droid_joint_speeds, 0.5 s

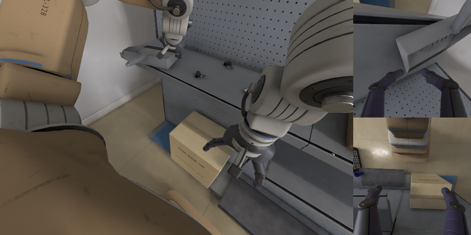R joints 119 -15 -89 91 -84 25 108, 282 32 930, 0 0 -100, 0 100 0, 126, tips 0 -74 146, 0 74 147. L joints 138 33 -134 97 -80 -15 60, 534 467 1032, 52 56 -65, -26 83 50, 36, tips 0 27 146, 0 -26 147. Torso joints 408. Camera 90 53 1274, 49 43 -76, 65 -76 0

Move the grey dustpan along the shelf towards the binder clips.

[0.00, 0.00, 0.00, 0.01, 0.00, 0.00, 0.01, 0.00, 0.000, 0.000, 0.000, 0.000, 0.000, 0.000, -0.15, 0.01, -0.02, -0.08, 0.11, -0.10, -0.03, 0.71, 0.000, 0.000, 0.000, 0.000, 0.000, 0.000, 0.000]
